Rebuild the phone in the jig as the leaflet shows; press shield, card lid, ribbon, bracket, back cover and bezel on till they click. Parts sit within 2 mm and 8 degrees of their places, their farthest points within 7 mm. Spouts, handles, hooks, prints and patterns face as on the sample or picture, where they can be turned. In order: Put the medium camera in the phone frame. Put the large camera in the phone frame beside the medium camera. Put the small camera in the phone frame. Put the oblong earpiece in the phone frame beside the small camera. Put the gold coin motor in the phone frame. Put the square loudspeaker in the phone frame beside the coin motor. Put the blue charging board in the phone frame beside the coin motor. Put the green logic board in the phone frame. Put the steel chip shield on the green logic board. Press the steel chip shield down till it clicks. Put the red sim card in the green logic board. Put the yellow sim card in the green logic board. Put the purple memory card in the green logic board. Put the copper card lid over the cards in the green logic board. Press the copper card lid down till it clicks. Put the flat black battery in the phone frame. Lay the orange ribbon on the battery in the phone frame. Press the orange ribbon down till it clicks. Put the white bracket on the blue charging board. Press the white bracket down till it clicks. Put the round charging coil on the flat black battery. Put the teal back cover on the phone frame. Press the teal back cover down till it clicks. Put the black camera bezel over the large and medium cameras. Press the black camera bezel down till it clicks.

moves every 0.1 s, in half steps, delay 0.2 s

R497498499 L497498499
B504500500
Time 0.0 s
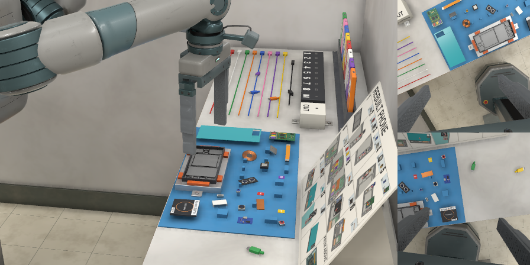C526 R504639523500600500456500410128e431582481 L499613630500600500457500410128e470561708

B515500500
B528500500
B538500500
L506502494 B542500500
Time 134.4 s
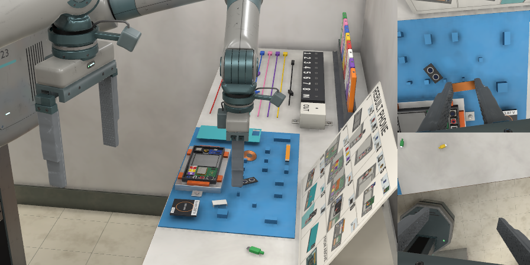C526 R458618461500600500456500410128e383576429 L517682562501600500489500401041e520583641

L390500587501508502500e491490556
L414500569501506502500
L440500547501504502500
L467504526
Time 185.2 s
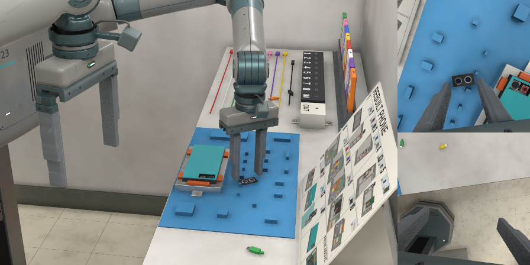C526 R458618461500600500456500410128e383576429 L529690576500600500408500461049e521593655

L498514501
L498512501
hold
hold
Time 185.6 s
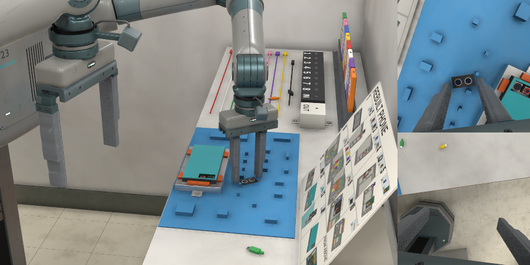C526 R458618461500600500456500410128e383576429 L529692576500600500408500461049e521594655

hold
L498500501500500500485
hold
hold
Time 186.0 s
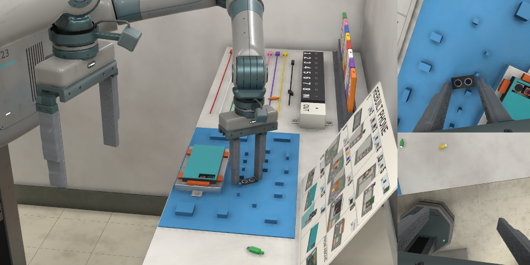C526 R458618461500600500456500410128e383576429 L529693576500600500408500461048e521595655

hold
hold
L498498501500500500492
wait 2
L498492501
L498484501
L493466500500504500500
L480454499500512500500
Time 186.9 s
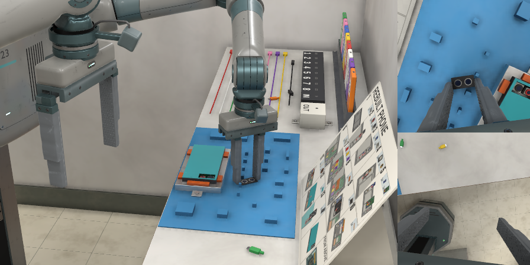C526 R458618461500600500456500410128e383576429 L528692576500600500408500461041e521594655

L451448491500532500500
L419452486500554500500e497468488
L393466479500572500500e500474474
L383480479498580501500e502484470
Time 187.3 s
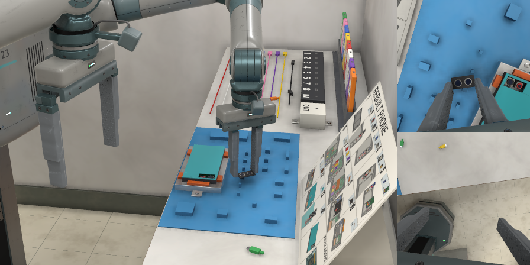C526 R458618461500600500456500410128e383576429 L525686575500600500405500470041e521590655

L402490483498568501500e502494467
L430496489499548503500
L461500495499526503500
L480504499
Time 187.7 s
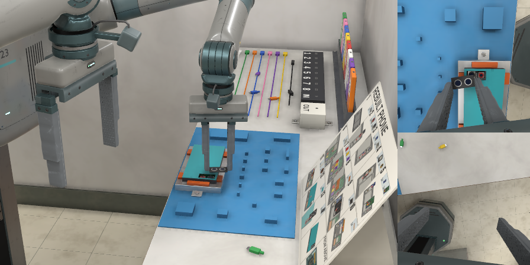C526 R458618461500600500456500410128e383576429 L508683572501600500400501509041e521588651

hold
L496504501
L498502501
hold
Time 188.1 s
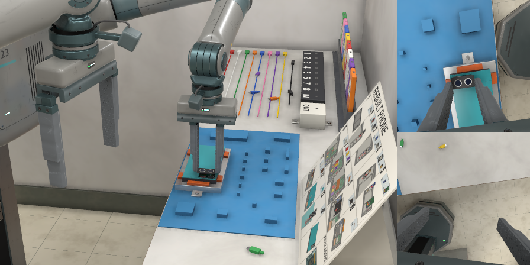C526 R458618461500600500456500410128e383576429 L505683571499600500401499517041e521588650

hold
hold
L499504503499500498509
L499508503
L499510503
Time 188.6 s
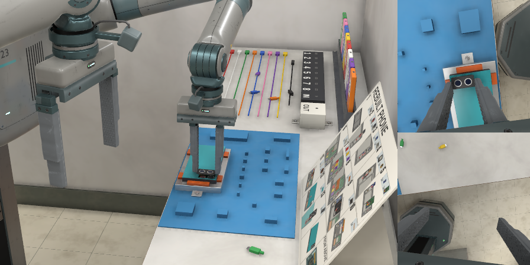C526 R458618461500600500456500410128e383576429 L505684571499600500401499517041e521589650

L501508502497500499500
hold
hold
hold
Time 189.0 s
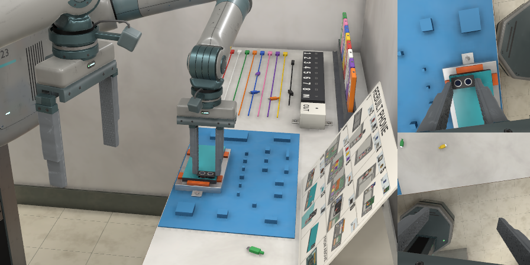C526 R458618461500600500456500410128e383576429 L505685571500600499401500517042e521590651

hold
L498498501500500500510
L498498501500500500503
hold
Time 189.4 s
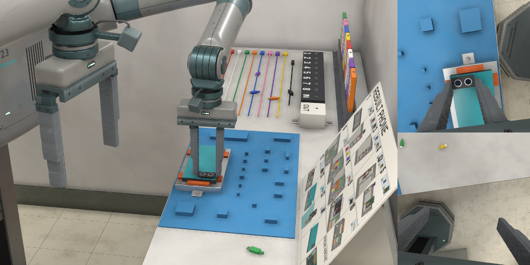C526 R458618461500600500456500410128e383576429 L505685571500600498401500517050e521590651

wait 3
L498492501
L498486501
L497484499502500499500
L498486497502500499460
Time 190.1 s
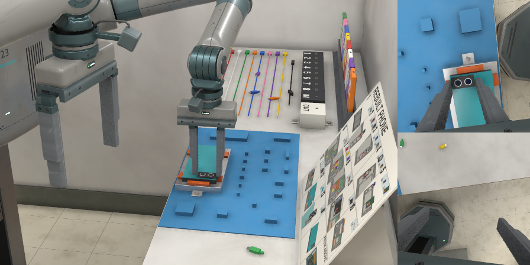C526 R458618461500600500456500410128e383576429 L505685571500600498401500517045e521589651

L498492494502500499460
L499496491502500499473
L497500492
L496500493
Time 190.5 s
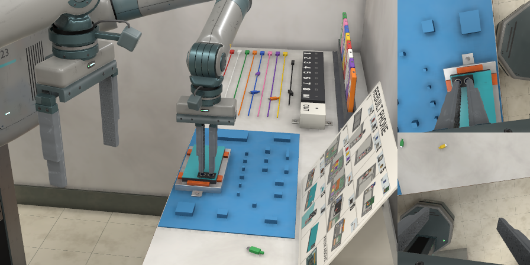C526 R458618461500600500456500410128e383576429 L505683570500600499401500517000e521588649

L498504497
L497508499
L498512501
L498514501
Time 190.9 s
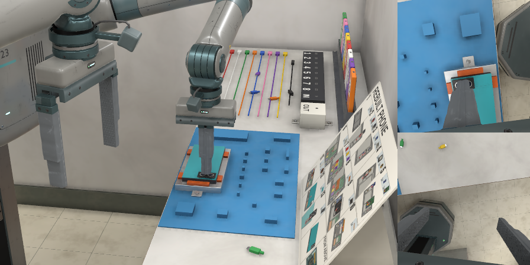C526 R458618461500600500456500410128e383576429 L505684569501600500401501517000e521589648

L498514501
L498514501
L499518503
L499522503
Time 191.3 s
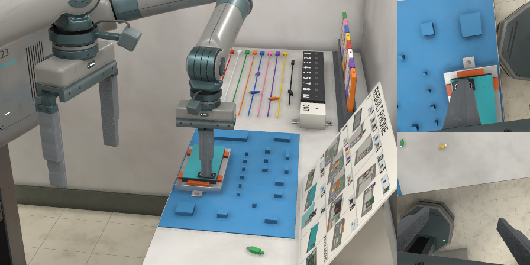C526 R458618461500600500456500410128e383576429 L505685569501600500401501517000e522590648

L499524503
L499526503
hold
hold
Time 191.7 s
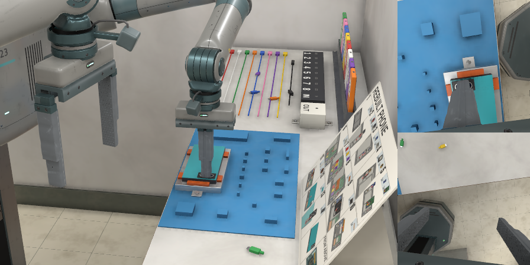C526 R457618461500600500456500410128e383576429 L505685569501600500401501517000e522590648

hold
L499518503
L499510503
L499504503
L499496503e498492497
L497490502
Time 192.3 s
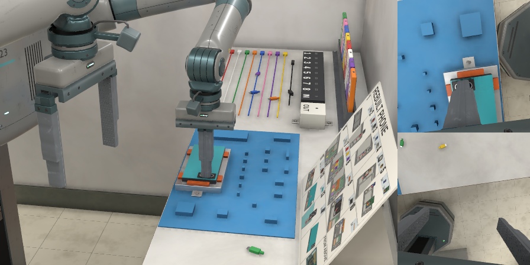C526 R458618461500600500456500410128e383576429 L505685569501600500401501517000e522590647

L495482503500500500500
L488464503
L483450504500500500540
L479440504500500500540
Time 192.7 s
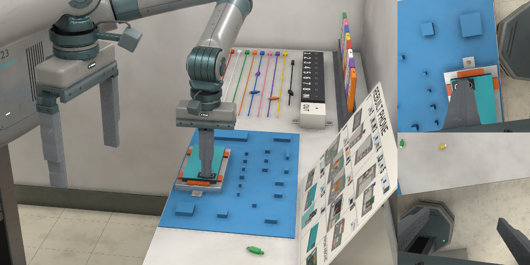C526 R458618461500600500456500410128e383576429 L504684569500600500401500517000e521588648

L477436505500500500540
L477436505500500500540
L477436505
L477436505
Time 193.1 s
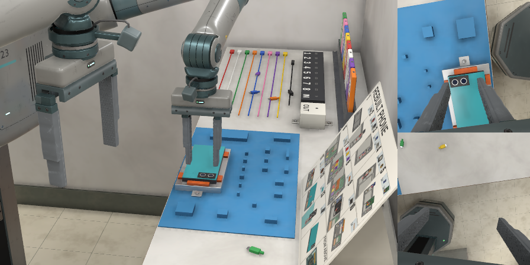C526 R458618461500600500456500410128e383576429 L501675570500600500401500517066e520582649

L477438505e487460502
L482448505
L488462503
hold
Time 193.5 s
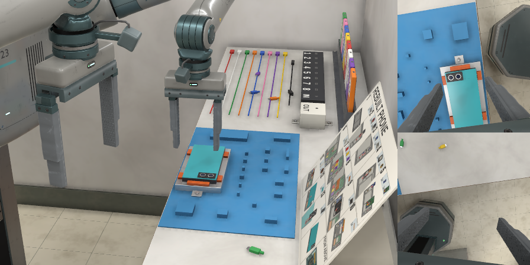C526 R458618461500600500456500410128e383576429 L498665570501600500401501517080e518576650

L497490502
hold
hold
hold
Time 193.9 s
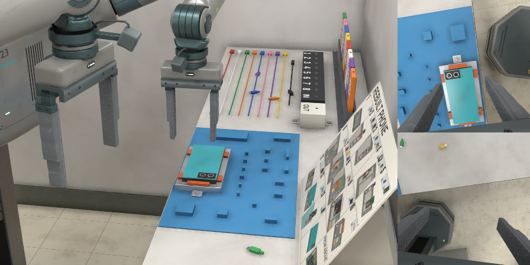C526 R458618461500600500456500410128e383576429 L497662570500600500401500517080e517574650

hold
hold
hold
hold
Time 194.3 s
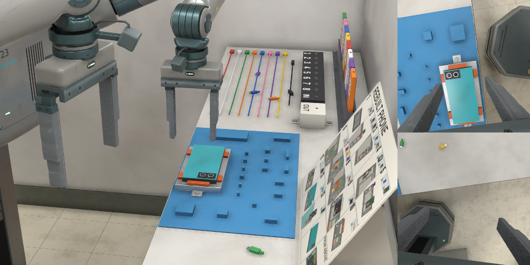C526 R458618461500600500456500410128e383576429 L497662570500600500401500517080e517574650

L499498503
hold
hold
hold
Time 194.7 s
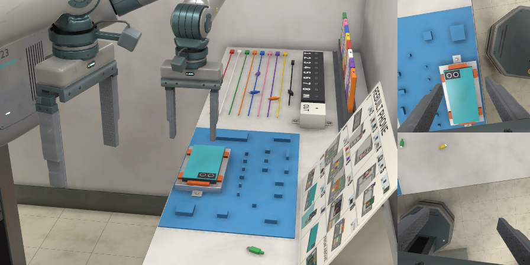C526 R458618461500600500456500410128e383576429 L497662570500600500401500517080e517574650

done
